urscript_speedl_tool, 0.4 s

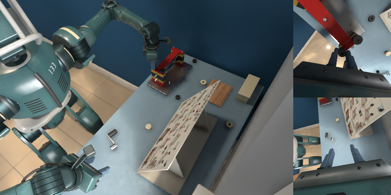R -197 672 251, 28 82 50, 83 5 -55, 50. L -21 808 814, 0 100 0, -7 0 -100, 25. Base. Camera 950, -5 80 60, 100 7 0

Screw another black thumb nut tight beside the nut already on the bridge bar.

speedl(in_tool([0.000, 0.000, 0.000, 0.00, 0.00, 0.00]), a=5) # right
rq_move(138) # right
speedl(in_tool([0.001, 0.000, 0.000, -0.01, 0.01, 2.09]), a=5) # left
rq_move(224) # left
set_base([0.000, 0.000, 0.000])
